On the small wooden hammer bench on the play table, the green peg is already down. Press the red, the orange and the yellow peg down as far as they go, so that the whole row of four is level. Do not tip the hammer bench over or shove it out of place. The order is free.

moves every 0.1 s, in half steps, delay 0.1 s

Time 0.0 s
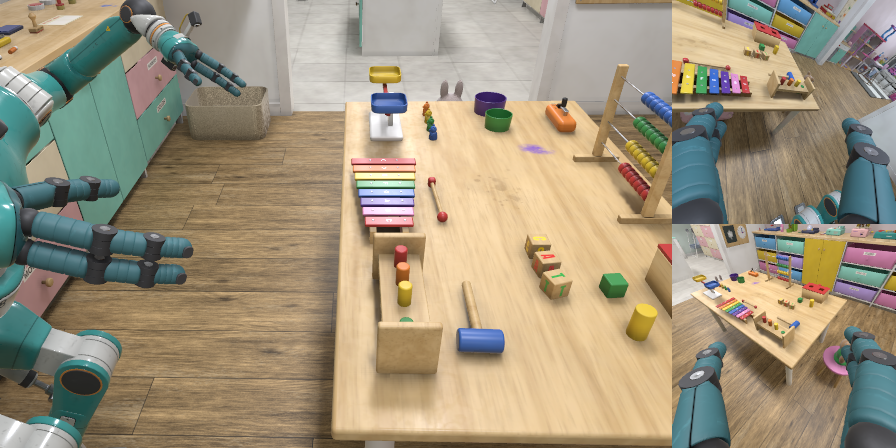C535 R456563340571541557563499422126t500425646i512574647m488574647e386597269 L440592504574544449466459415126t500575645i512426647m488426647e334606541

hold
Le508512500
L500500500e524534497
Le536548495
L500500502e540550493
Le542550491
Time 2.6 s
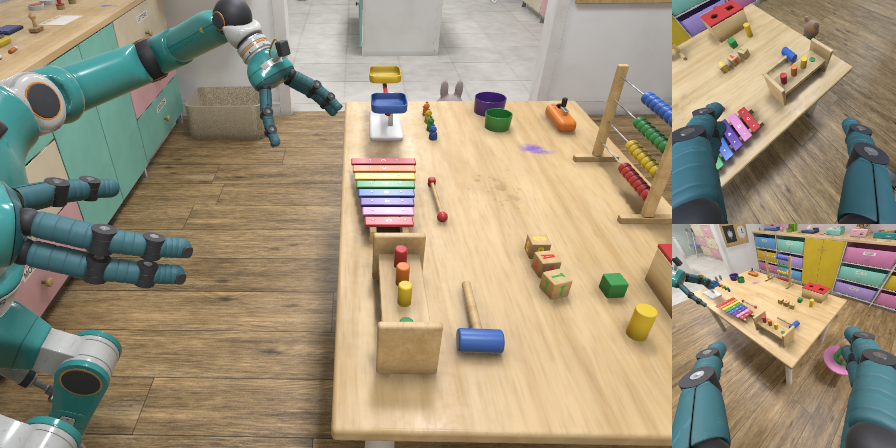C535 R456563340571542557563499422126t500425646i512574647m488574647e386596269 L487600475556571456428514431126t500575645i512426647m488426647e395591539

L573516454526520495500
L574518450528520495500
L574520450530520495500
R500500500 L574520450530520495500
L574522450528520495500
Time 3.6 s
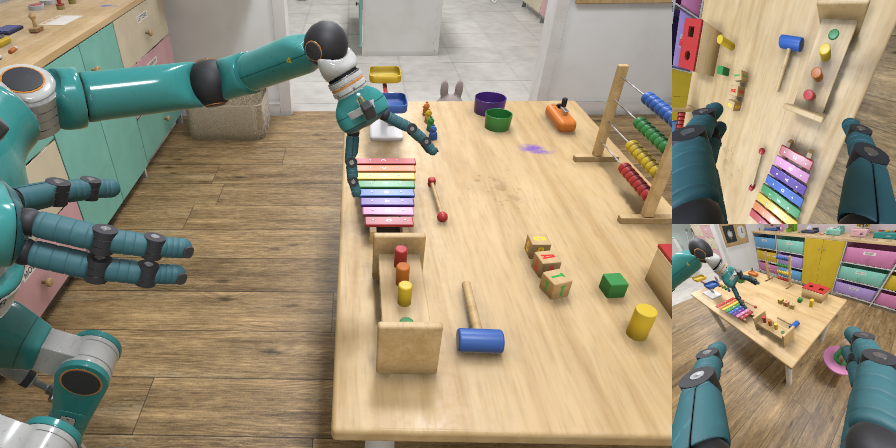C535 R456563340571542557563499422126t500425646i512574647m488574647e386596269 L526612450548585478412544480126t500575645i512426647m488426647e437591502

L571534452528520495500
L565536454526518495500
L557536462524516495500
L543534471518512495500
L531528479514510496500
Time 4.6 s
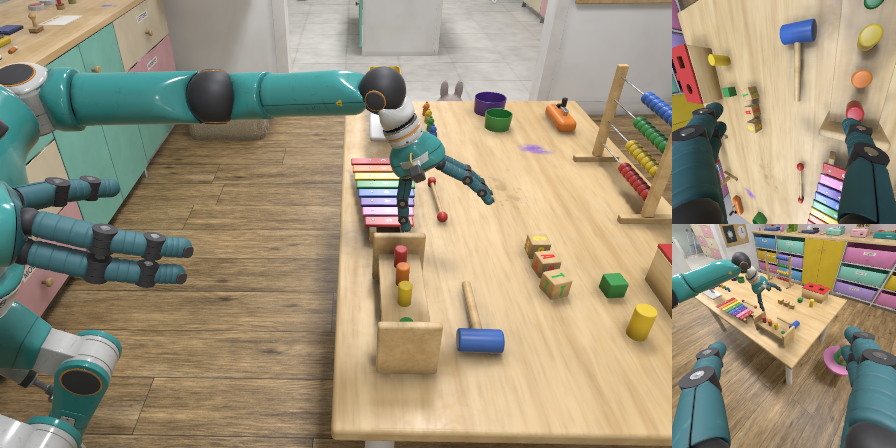C535 R456563340571541557563499422126t500425646i512574647m488574647e386596269 L545623437548587494413549511126t500575645i512426647m488426647e447584464

hold
L496512504
L492526508500500502500
L492540508
L494544504500498504500
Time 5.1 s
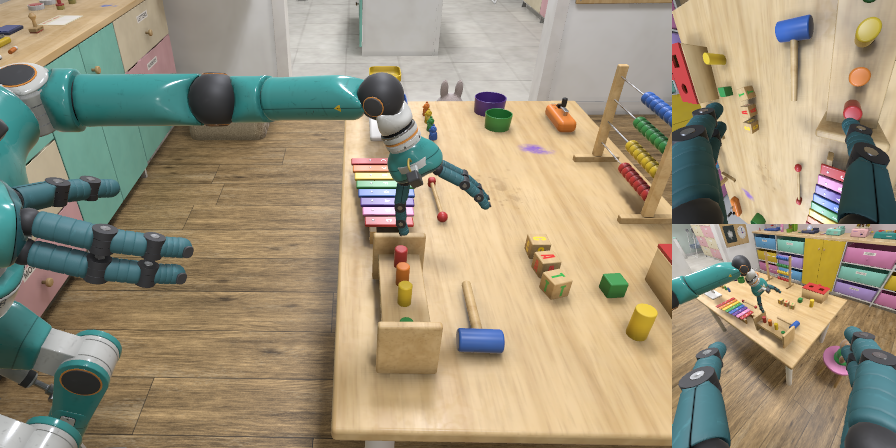C535 R456563340571541557563499422126t500425646i512574647m488574647e386597269 L544627438548588494413548511126t500575645i512426647m488426647e447586467

L498542504
L500536502500500500500
L500532500
L498536500
L500540500
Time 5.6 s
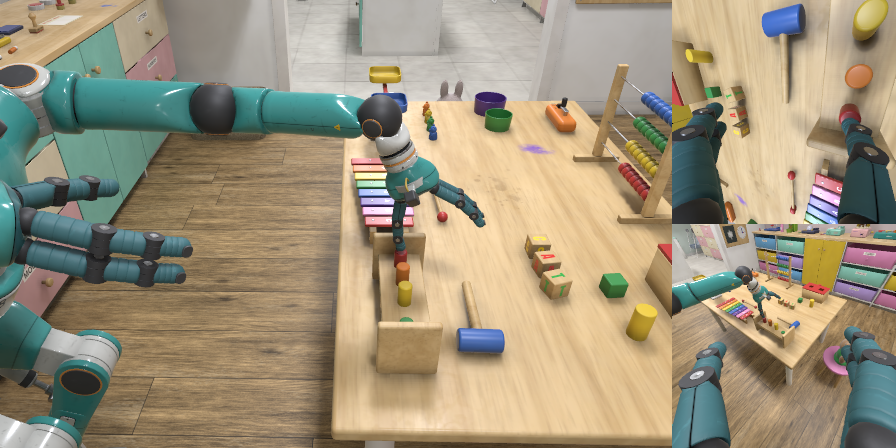C535 R456563340571541557563499422126t500425646i512574647m488574647e386596269 L544636439547588494412547511126t500575646i512426647m488426647e446591468

L500536500
L500532500
L500528500
L500522500t500502499
L500518500
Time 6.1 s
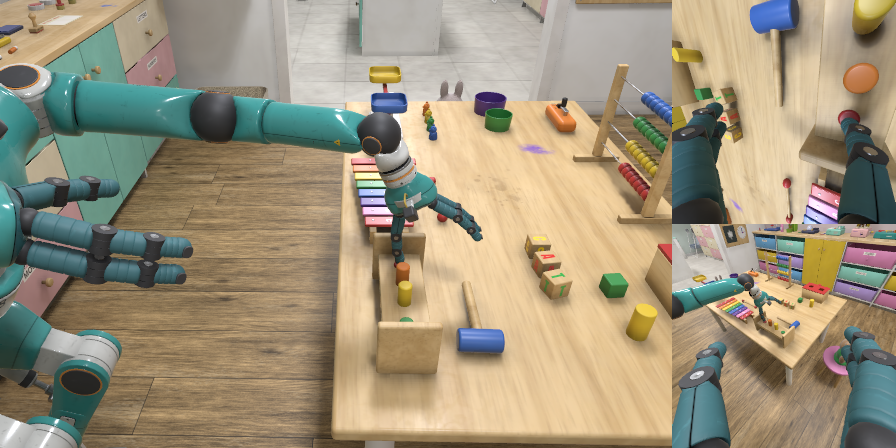C535 R456563340571541557563499422126t500425646i512574647m488574647e386597269 L544643439546588494412547511126t500574646i512426647m488426647e446594467

L502520500
Lt500503499
L502518500t500504499
hold
L502514500t500505498
L502498500
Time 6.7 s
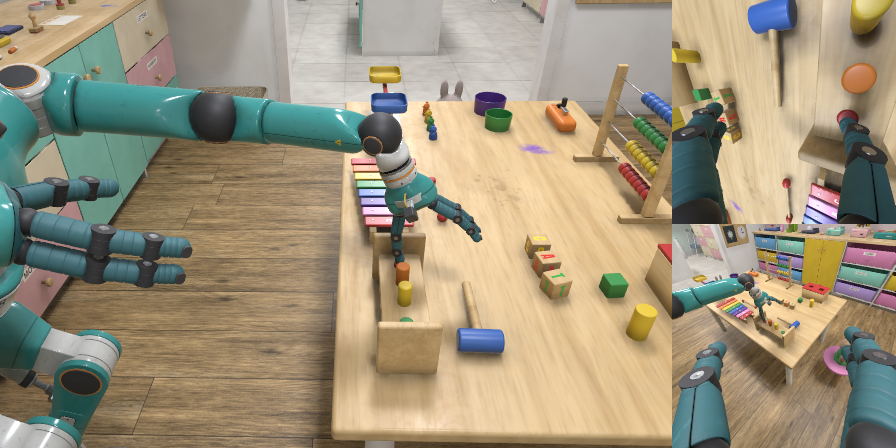C535 R456563340571541557563499422126t500425646i512574647m488574647e386597269 L544643439546589494412546512126t500573647i512426647m488426647e446594466

L502476498498502496500t500506497
L504452496
L502440490500504496500t500499500
L499448476t500497501
L499460466500502498500
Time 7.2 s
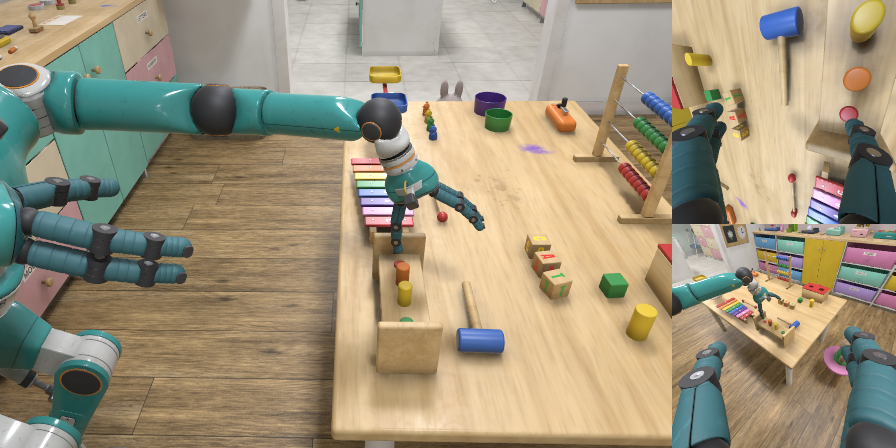C535 R456563340571541557563499422126t500425646i512574647m488574647e386596269 L544635438547588493413547513126t500578644i512426647m488426647e446591468

L497478458500504498500
L497494456
L499508462500502500500
L499518470498502498500
L499526484
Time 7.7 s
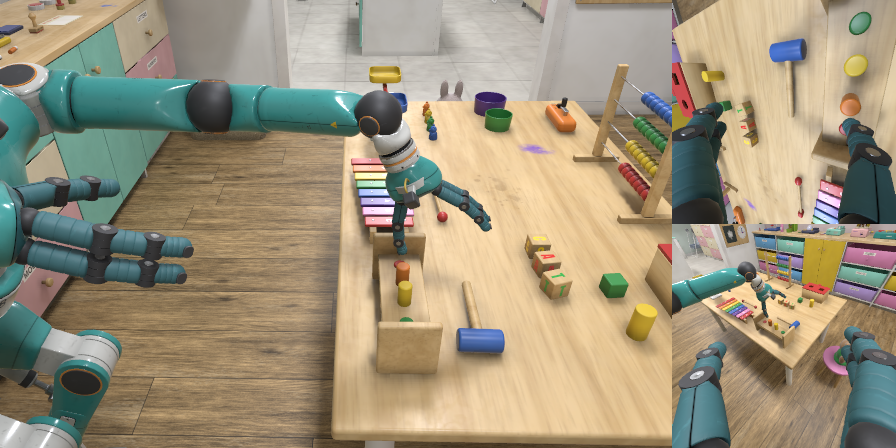C535 R456563340571541557563499422126t500425646i512574647m488574647e386596269 L543630427548587492414548515126t500575645i512426647m488426647e447587461

L500530496500502500500
L500530500
L498534500
L500538502
L500536500t500501500
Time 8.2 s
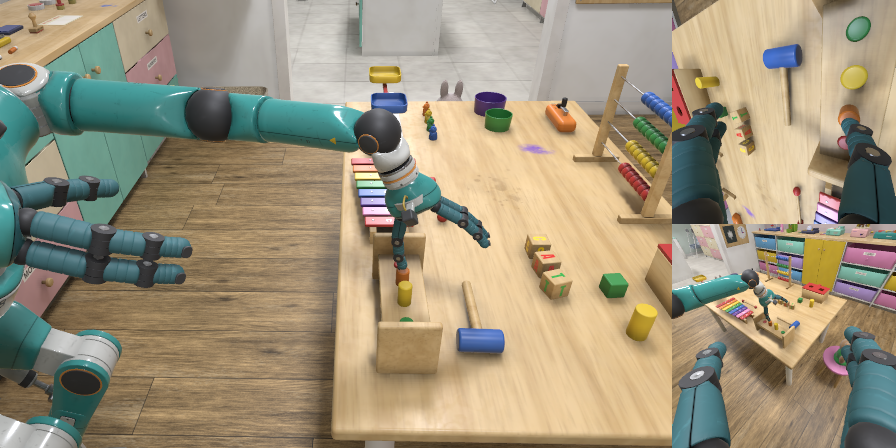C535 R456563340571541557563499422126t500425646i512574647m488574647e386596269 L543636425548587491414549516126t500574645i512426647m488426647e446591460

L500530500
L500528500t500502500
L502522500
L502518500
hold
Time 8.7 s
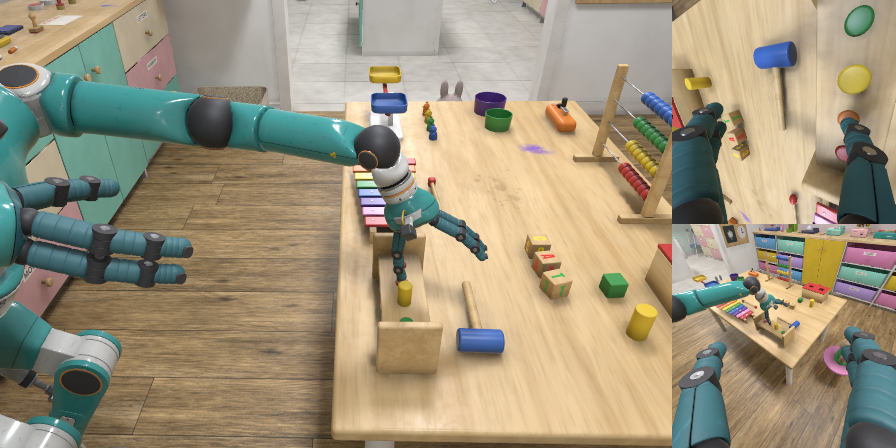C535 R456563340571541557563499422126t500425646i512574647m488574647e386597269 L543642425548587491414549516126t500574646i512426647m488426647e446593460

Lt500503499
hold
Lt500504498
L500512502
L500496500e498512514
L500476500498500496500t500505497
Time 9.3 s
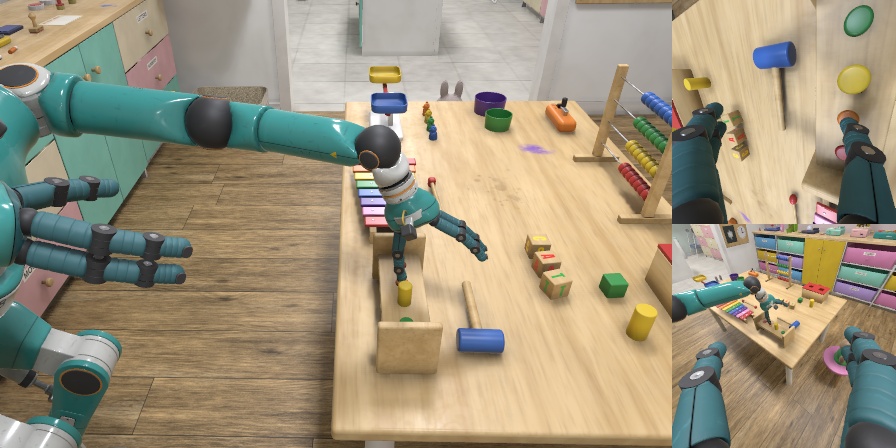C535 R456563340571541557563499422126t500425646i512574647m488574647e386597269 L543642425547588491414548517126t500573646i512426647m488426647e446593459

L502452496498502494500t500502499
L502442492500504496500t500499500
L499450478500504498500t500498501
L497464464t500498501
L497478456500502498500
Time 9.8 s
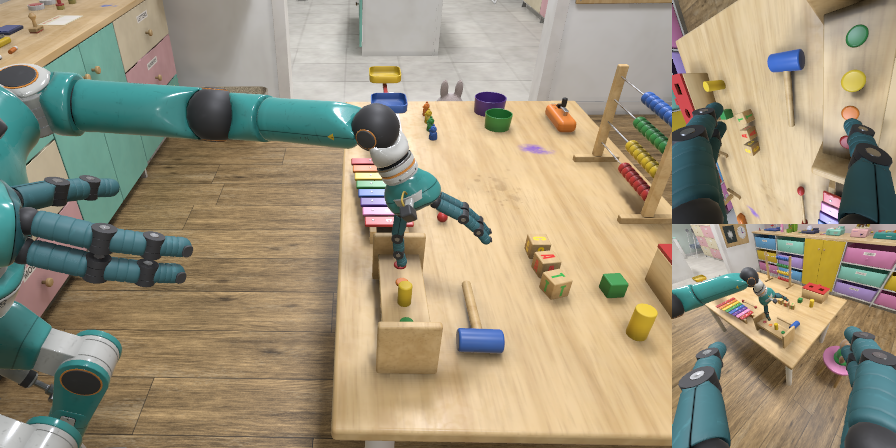C535 R456563340571541557563499422126t500425646i512574647m488574647e386596269 L543632423549586490415550518126t500576645i512426647m488426647e446590461

L499492456500504498500
L499506462
L497518472500502498500
L498526486
L500530496
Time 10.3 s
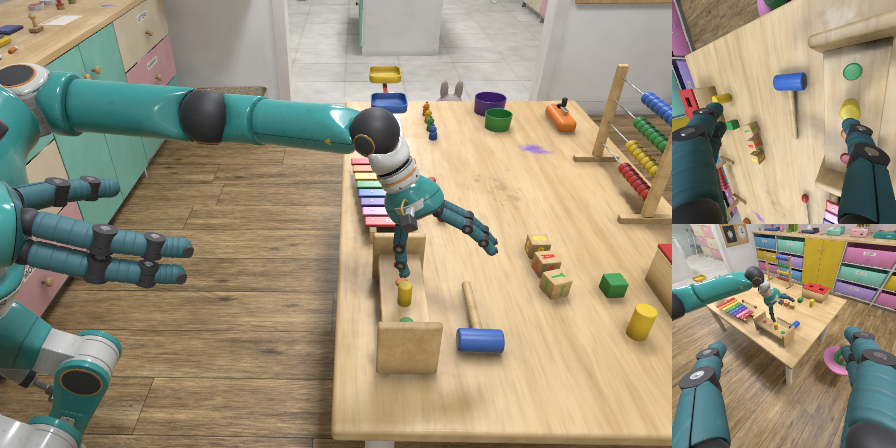C535 R456563340571541557563499422126t500425646i512574647m488574647e386596269 L542631413550586489417551520126t500575645i512426647m488426647e446588453

L500530498
L500534500
L500536500498500500500
L500534500
L500532500
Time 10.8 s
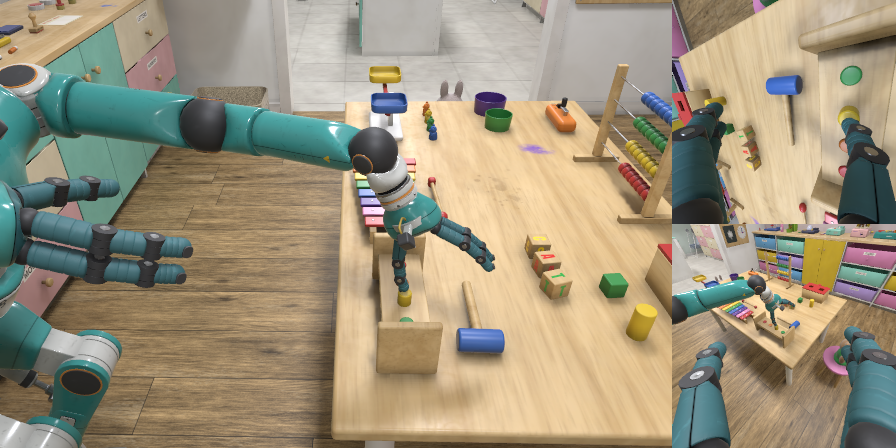C535 R456563340571541557563499422126t500425646i512574647m488574647e386597269 L542638412550586488417551520126t500575646i512426647m488426647e446592452

L502528500
L502522498
L502516498
L500514500t500501500
hold
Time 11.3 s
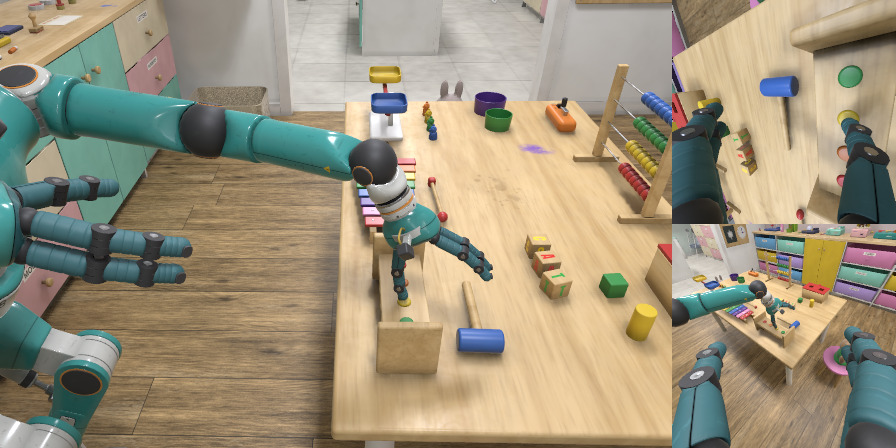C535 R456563340571541557563499422126t500425646i512574647m488574647e386597269 L542642412550586488417551520126t500574646i512426647m488426647e445594451

L502514500t500502499
Lt500503499
hold
L502512498
L502498500t500504498
L502480500
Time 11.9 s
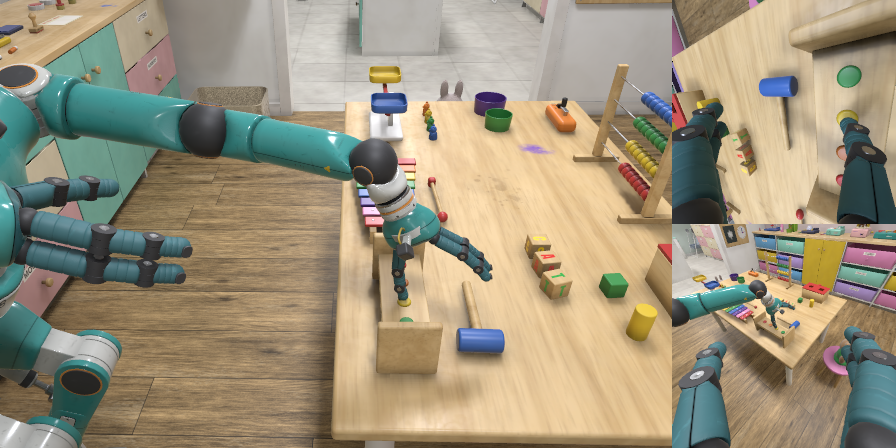C535 R456563340571541557563499422126t500425646i512574647m488574647e386597269 L542642412549586488416551521126t500573647i512426647m488426647e445593451

L500448502
L492424502t500499500
L482414507t500498501
L472414509
L456418513e502484560
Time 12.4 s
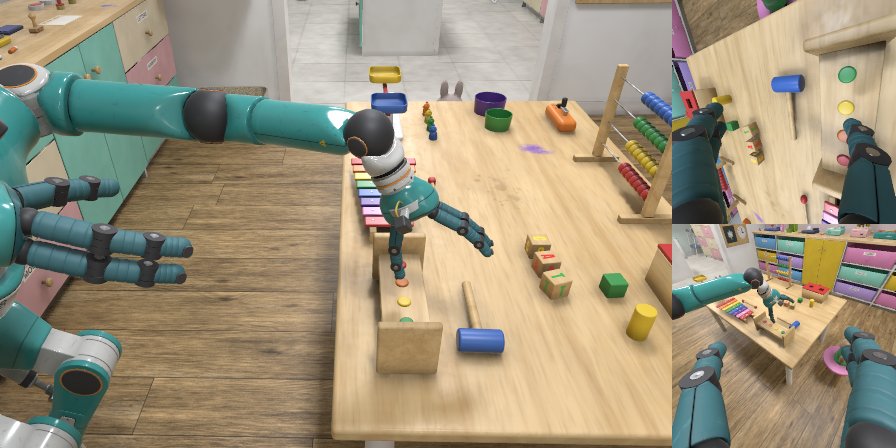C535 R456563340571541557563499422126t500425646i512574647m488574647e386597269 L540628413550585488417552520126t500576645i512426647m488426647e446588458

L445428518
L439444520
L439460520
L448474516
L462484511
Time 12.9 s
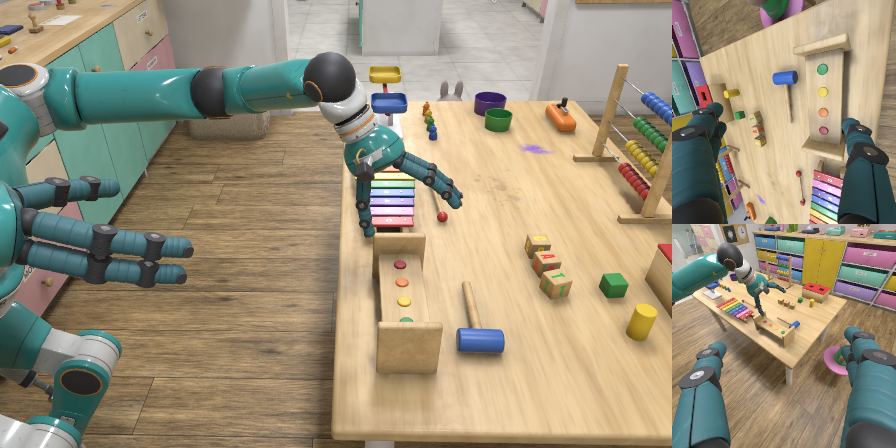C535 R456563340571541557563499422126t500425646i512574647m488574647e386597269 L526611417551585488417553519126t500575646i512426647m488426647e446586475

L480494505
L494498502
hold
hold
hold
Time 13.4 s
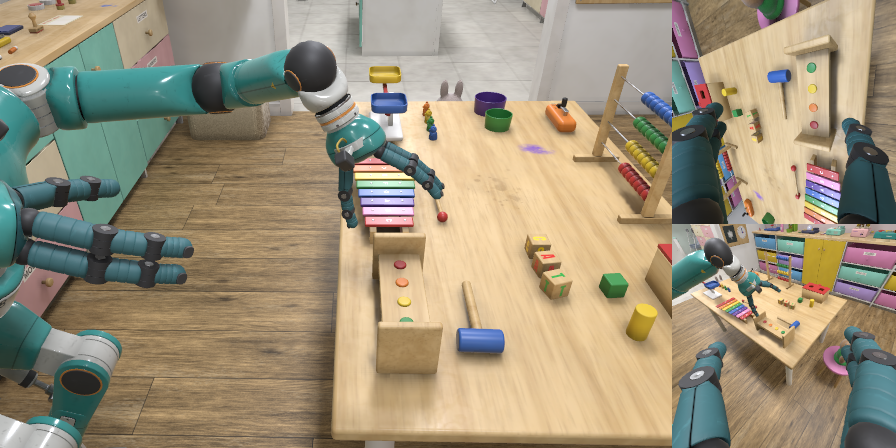C535 R456563340571541557563499422126t500425646i512574647m488574647e386597269 L521608419551585488417552519126t500575646i512426647m488426647e445585479

hold
hold
hold
hold
hold
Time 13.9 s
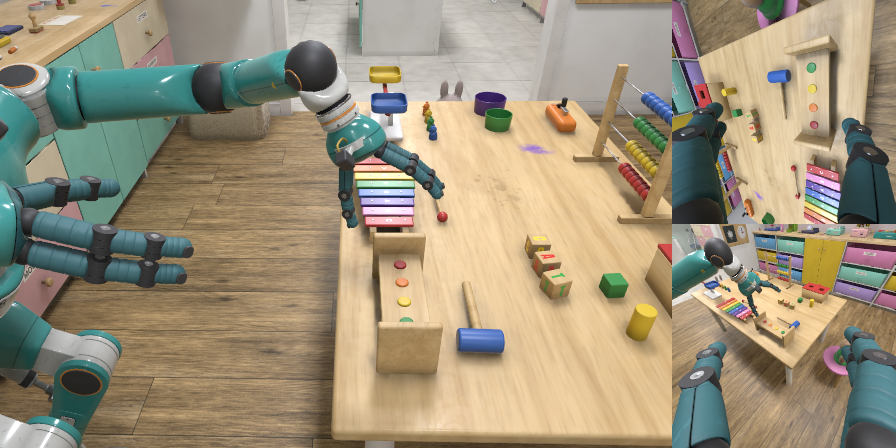C535 R456563340571541557563499422126t500425646i512574647m488574647e386596269 L521608419550586488417552519126t500575646i512426647m488426647e445585479

done
